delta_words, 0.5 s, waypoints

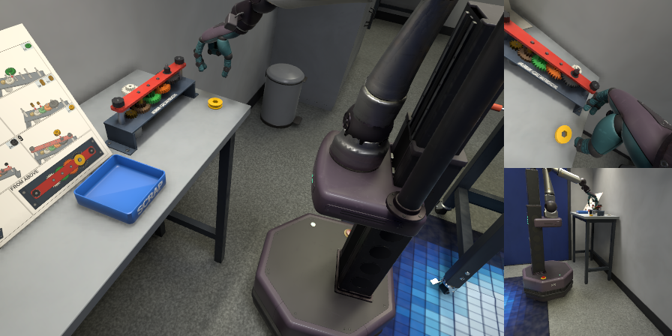R -59 425 835, 0 100 1, -91 0 41, 52, tips 15 14 124, 24 80 126, 6 80 125, -10 40 66, -21 39 59. Base. Camera 1357, 7 68 73, 99 -10 0

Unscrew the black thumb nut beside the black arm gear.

R left 33 up 41 away 11 cw 21t500500500i500500500m500500500r500500500l501500500
